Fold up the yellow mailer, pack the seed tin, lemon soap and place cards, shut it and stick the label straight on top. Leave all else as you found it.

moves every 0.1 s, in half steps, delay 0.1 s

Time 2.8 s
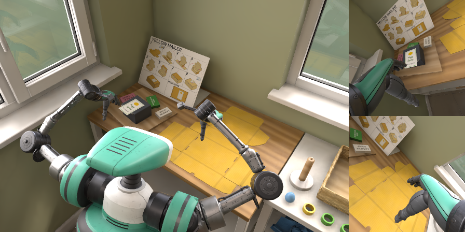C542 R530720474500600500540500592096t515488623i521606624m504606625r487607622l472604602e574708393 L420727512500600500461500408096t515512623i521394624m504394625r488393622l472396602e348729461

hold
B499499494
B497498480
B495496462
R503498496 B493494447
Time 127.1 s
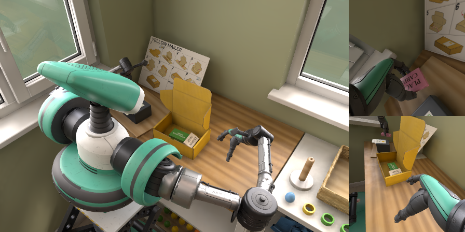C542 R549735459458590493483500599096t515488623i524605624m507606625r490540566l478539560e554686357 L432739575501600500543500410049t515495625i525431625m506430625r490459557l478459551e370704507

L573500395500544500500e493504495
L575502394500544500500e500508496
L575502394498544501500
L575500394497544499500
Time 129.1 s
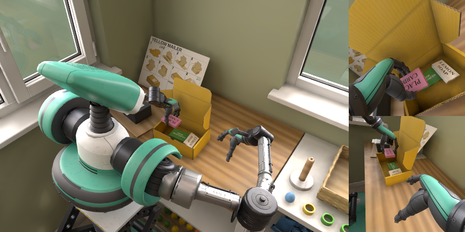C542 R549735459458590493483500599096t515488623i524605624m507606625r490540566l478539560e554686357 L493741512500600499442499418049t515495625i525431625m506430625r490458556l478459551e397716506

Rt500508501i500492501m500488500 L503584505500496500500
Rt500506500i500494500m500495500 L503580505500496500500
Ri500498500 L502566504
Rt500512501i499494501m500494500r500500499l501500499 L502548499t503464494i497519494m500516494r500499500
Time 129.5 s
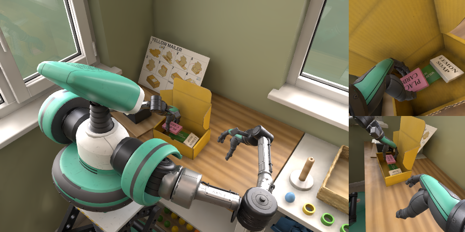C542 R549735459458590493483500599082t515498624i524595625m507594625r490540566l478539560e554686357 L494755514500600499444499417049t515495625i525431625m506430625r490458556l478459551e395720503

Rt500502500i500499500m500497500r500500499l501500500 L500524500t501487500i499507499m500506499
Rt500510500i500494500m500495500l500500499 L500508500t500501500i500499500m500499500r500501500
Rt500497499i500501499m500501500r500500501l500500501 Lt500501500i500498500r500501500
Ri500502500 Lt500501500i500498500m499498500
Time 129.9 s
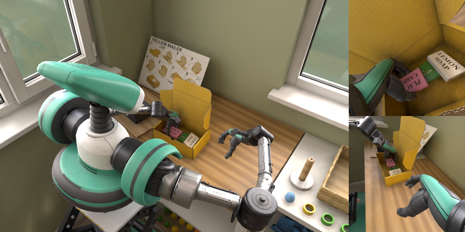C542 R549735459458591493483500599071t515505625i524590626m507591625r490540566l479539559e554686357 L494761514500600499444499417052t515497625i524430626m506430625r490458556l478459551e395722501

Ri500503500 Lt500501500i500498500m500498500
Lt500504500i500493500m500492500r500500501l500501501
Lt500506500i500486500m500485500r500502503l501502503
Lt500503500i499482499r500501506l500502505
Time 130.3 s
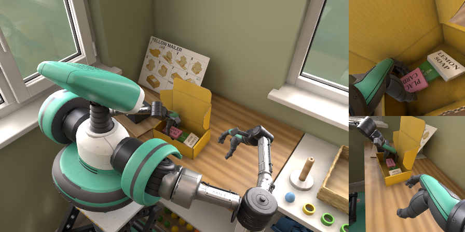C542 R549735459458590493483500599075t515502624i524592625m507592625r490540567l479539560e554686357 L494762514500600499444499417058t515499625i524427626m506426625r490458556l478459551e395722501

Lt500499500i499490500m500492500
Lt500496500r500500503l500500502
Lt500495500i500501500m501498500r500500502l501500502
Lt500495500m501498500r500500502
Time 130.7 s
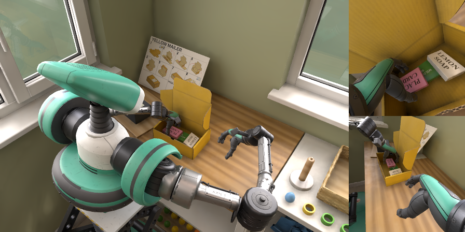C542 R549735459458590493483500599075t515502624i524592625m507592625r490540567l479539560e554686357 L494762514500600499445499417072t515499625i523412625m506413625r490460563l478461556e395722501

Lt500496500r500500502l501500502
Lt500496500m500498500r500500502l500500502
Lr500500502l500500503
L500496500
L500480500
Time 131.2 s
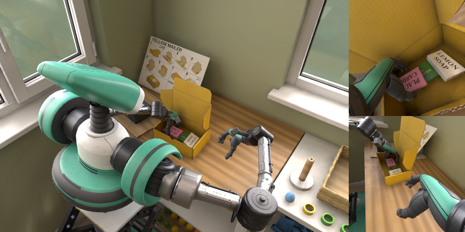C542 R549735459458590493483500599075t515502624i524592625m507592625r490540567l479539560e554686357 L494762514500600499444499417068t515495625i524412625m507411625r490460566l479461560e395722501

L498456501t500503500i500496500m500497500
L492424502498502496500t500509500i500491500m500492500e496476520
R496500500502496499500 L481406503494504492500t500514499i500486500m500487500l500500499e480468523
R470502508505480491500 L460414504488508484500t500514498i500489500m500486500
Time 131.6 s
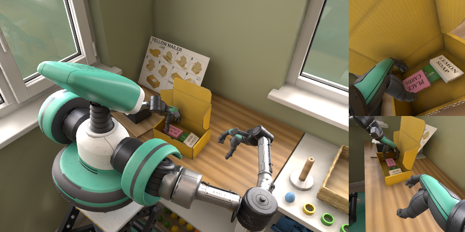C542 R549736459458590493483500599075t515502624i524592625m507592625r490540567l479539560e554686357 L493751514502600498444499417080t515500625i524406625m507406625r490460566l479461560e395720503

R444504517508464485500 L436438507480512477500i500494500
R428504522510454480500 L413466514471516468500i500496499
R426504523512452479500 L402480523466518463500
R427504520510452480500e507508541 L400488533463518460500
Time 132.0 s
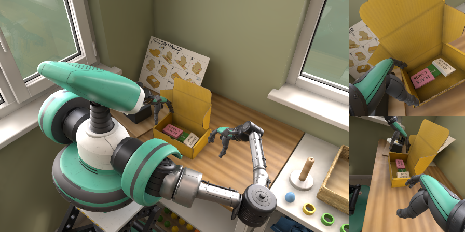C542 R539737462471595489459498591075t515502624i524592625m507592625r490540567l479539560e555688361 L481740515518597482437498423096t515511623i524396625m507394625r490460566l479461560e376713504

R430506521511454481500e506506544 L404488545463514460500
R433504526510460484500 L412490557464510462500e405402464
R434504533507466488500 L422490563467508465500e441446466
R430502543506470490500 L437494571468506467500e476518469
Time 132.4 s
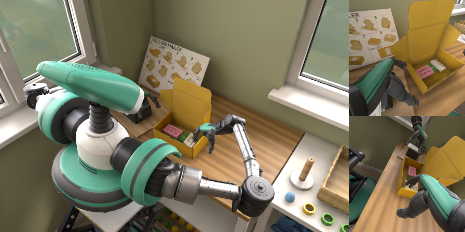C542 R525738467486599489433499575075t515502624i524592625m507592625r490540567l479539560e556690370 L463737523539582457428497430096t515512623i524394624m507394625r490460566l479461560e348693497

R423502560507474492500 L454496583465502466500e510576475
R419506571506476495500 L481500589465500466500e547604491
R426516572506480495500 L524502591469496468500e582598518
R445540560506486495500 L550504574478496477500
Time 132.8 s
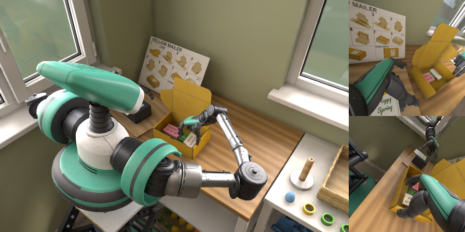C542 R510739479493599491421500561075t515502624i524592625m507592625r490540567l479539560e555693386 L456736539555559440427499432096t515512623i524394624m507394625r490460566l479461560e349704492

R473568545506492495500 L539502539
R494594523507496496500
R503612505507498496500
R504608498505500497500 L496498497500498500500
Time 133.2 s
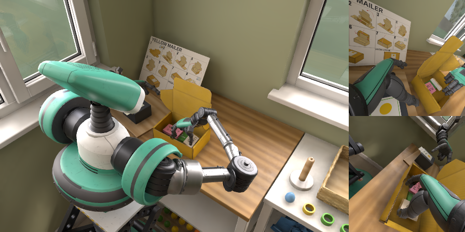C542 R505754487497600495417500556075t515502624i524592625m507592625r490540567l479539560e551700398 L463736546559550437427499431096t515512623i524394624m507394625r490460566l479461560e361713496

R504580498e489524496
R502546499r500500499
hold
hold
